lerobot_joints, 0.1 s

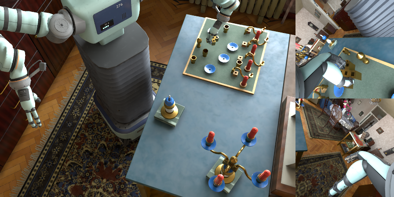R joints 59 135 -45 122 -98 67 -153, 365 -467 393, 0 0 -100, 91 -42 0, 81, tips 13 -10 103, 18 89 104, 3 90 105. L joints -12 56 21 105 128 -105 -40, 301 437 87, 0 0 -100, -30 95 1, 31, tips 13 -16 105, 20 -60 105, 5 -59 105. Torso joints 256. Base. Camera 986 -366 1258, -44 24 -87, 57 82 -6
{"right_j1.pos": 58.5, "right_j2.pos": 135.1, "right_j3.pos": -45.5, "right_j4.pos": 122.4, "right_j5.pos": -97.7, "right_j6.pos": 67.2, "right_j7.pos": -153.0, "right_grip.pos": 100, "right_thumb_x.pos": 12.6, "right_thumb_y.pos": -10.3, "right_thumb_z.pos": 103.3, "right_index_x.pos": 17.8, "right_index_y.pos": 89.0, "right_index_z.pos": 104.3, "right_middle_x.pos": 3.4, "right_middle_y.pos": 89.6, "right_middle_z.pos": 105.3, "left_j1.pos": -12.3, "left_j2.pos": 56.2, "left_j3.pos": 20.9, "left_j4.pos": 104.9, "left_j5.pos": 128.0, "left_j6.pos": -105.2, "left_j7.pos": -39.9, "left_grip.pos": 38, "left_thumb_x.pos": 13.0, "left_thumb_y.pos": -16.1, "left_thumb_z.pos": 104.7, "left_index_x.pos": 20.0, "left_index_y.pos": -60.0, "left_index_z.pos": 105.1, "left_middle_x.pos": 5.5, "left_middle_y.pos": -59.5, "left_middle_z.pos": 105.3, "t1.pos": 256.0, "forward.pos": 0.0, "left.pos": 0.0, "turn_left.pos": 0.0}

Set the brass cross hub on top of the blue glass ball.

{"right_j1.pos": 58.5, "right_j2.pos": 135.0, "right_j3.pos": -45.5, "right_j4.pos": 122.4, "right_j5.pos": -97.7, "right_j6.pos": 67.2, "right_j7.pos": -152.9, "right_grip.pos": 100, "right_thumb_x.pos": 12.6, "right_thumb_y.pos": -10.3, "right_thumb_z.pos": 103.3, "right_index_x.pos": 17.8, "right_index_y.pos": 89.0, "right_index_z.pos": 104.3, "right_middle_x.pos": 3.4, "right_middle_y.pos": 89.6, "right_middle_z.pos": 105.3, "left_j1.pos": -7.5, "left_j2.pos": 59.9, "left_j3.pos": 16.1, "left_j4.pos": 110.4, "left_j5.pos": 129.0, "left_j6.pos": -103.3, "left_j7.pos": -33.9, "left_grip.pos": 20, "left_thumb_x.pos": 14.0, "left_thumb_y.pos": -28.1, "left_thumb_z.pos": 101.7, "left_index_x.pos": 19.6, "left_index_y.pos": -55.2, "left_index_z.pos": 104.2, "left_middle_x.pos": 5.5, "left_middle_y.pos": -54.5, "left_middle_z.pos": 103.3, "t1.pos": 256.4, "forward.pos": -0.1, "left.pos": 0.1, "turn_left.pos": 0.0}
